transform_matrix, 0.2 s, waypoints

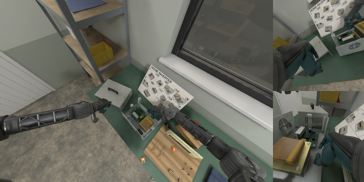R 479 -56 32, -31 30 -90, 70 71 0, 10, tips 17 29 106, 18 64 107, 6 43 74, -10 40 66. L 416 276 172, 0 1 -100, -94 35 0, 6, tips 18 -32 106, 18 -62 108, 7 -43 74, -10 -40 66. Base. Head 11 59. Camera 227 13 826, 51 10 -86, 20 -98 0
right matrix: -0.643 0.703 -0.305 0.479 0.637 0.712 0.297 -0.056 0.426 -0.003 -0.905 0.032; gripper: 0.010; thumb: 0.017 0.029 0.106; index: 0.018 0.064 0.107; middle: 0.006 0.043 0.074; ring: -0.010 0.040 0.066
left matrix: -0.345 -0.938 0.000 0.416 -0.938 0.345 0.007 0.276 -0.006 0.002 -1.000 0.172; gripper: 0.006; thumb: 0.018 -0.032 0.106; index: 0.018 -0.062 0.108; middle: 0.007 -0.043 0.074; ring: -0.010 -0.040 0.066
base: 0.000 0.000 0.000
head: 0.199 1.028

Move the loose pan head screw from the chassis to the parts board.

right matrix: -0.643 0.702 -0.305 0.481 0.636 0.712 0.297 -0.051 0.426 -0.003 -0.905 0.022; thumb: 0.017 0.029 0.107; index: 0.018 0.064 0.108; ring: -0.010 0.040 0.065
left matrix: -0.346 -0.938 0.000 0.417 -0.938 0.346 0.007 0.276 -0.006 0.002 -1.000 0.173; thumb: 0.018 -0.033 0.106; middle: 0.006 -0.043 0.074
head: 0.212 1.031
